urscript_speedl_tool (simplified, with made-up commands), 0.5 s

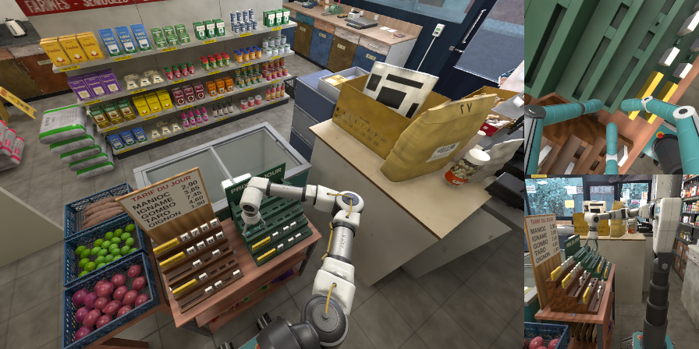R -59 985 486, -5 100 8, 51 9 -86, 29, tips 0 -21 200, 18 11 200, -18 11 200. Base. Camera 1184, 0 76 65, 100 0 0

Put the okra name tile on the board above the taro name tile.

speedl(in_tool([-0.230, -0.070, -0.043, 0.02, 0.00, 0.00]), a=5)
rq_move(212)
set_thumb([0.000, 0.000, 0.000])
set_index([0.000, 0.000, 0.000])
set_middle([0.000, 0.000, 0.000])
set_base([0.000, 0.000, 0.000])
